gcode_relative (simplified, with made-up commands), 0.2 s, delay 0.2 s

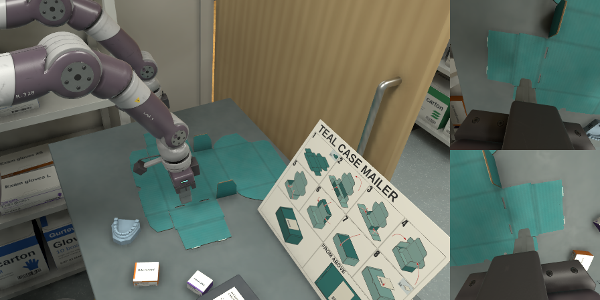R 535 -138 80, 13 -1 -99, -12 -99 0, 0. L 570 150 82, 11 -2 -99, -12 -99 0, 0. Base. Camera 266 -808 846, 38 67 -64, 89 -46 4

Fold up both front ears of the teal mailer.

T1 G91 G1 X-17.6 Y-10.4 Z-27.9 A0.1 B0.4 C0.0 S0.0
T2 G91 G1 X-14.6 Y15.3 Z-27.9 A0.1 B0.6 C0.0 S0.0
